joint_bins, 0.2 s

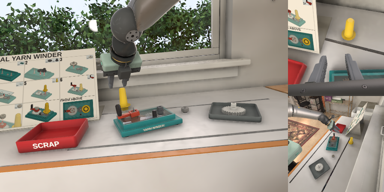R joints -21 34 44 99 -85 43 -88, 496 476 142, 66 26 -70, 37 -93 0, 36. Torso joints 392. Camera -106 393 242, 97 0 -24, -2 -100 -9

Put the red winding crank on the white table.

117 123 125 146 119 135 158 83 128
